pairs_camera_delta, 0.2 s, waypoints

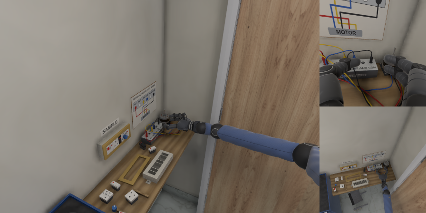R 55 97 1342, -77 -13 62, 62 -40 68, 62, tips 0 -44 167, 15 40 169, -15 42 168. Base. Camera 1663, 1 -88 -47

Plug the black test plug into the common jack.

position x=+26 y=-18 z=-39 rotation rx=-5.1 ry=+2.9 rz=-6.0 grip=-1 thumb thumb_x=+0 thumb_y=+1 thumb_z=+0 index index_x=+0 index_y=+0 index_z=+0 middle middle_x=+0 middle_y=-1 middle_z=+1 | base forward=+0 left=+0 turn_left=+0.0
